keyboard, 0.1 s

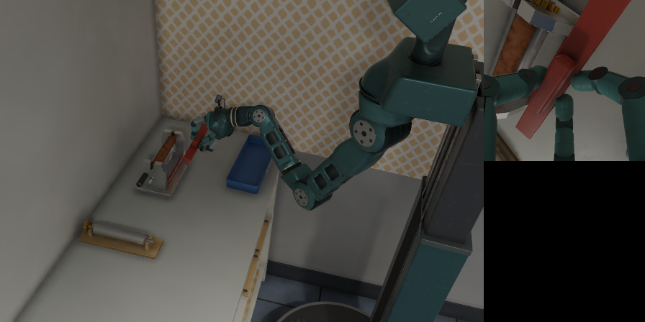R -90 904 1224, -57 80 19, 78 60 -19, 22, tips 0 -26 152, 14 8 149, -14 8 149. Base. Camera 1025, 3 62 78, 100 -5 0

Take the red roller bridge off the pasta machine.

> d7 f21 w2 k1 l3 x15
